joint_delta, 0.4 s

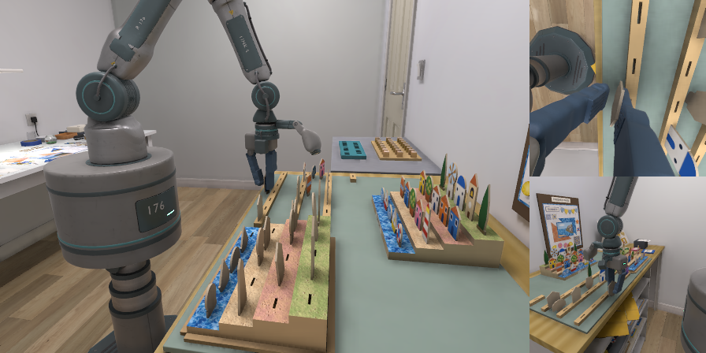R joints -26 31 127 -1 21 115, 409 185 38, 0 0 -100, 100 3 0, 14. Torso joints 170. Base. Camera 822 -616 335, -45 85 -29, 89 46 -3

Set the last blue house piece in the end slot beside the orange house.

R500500499499501501486 B500500500
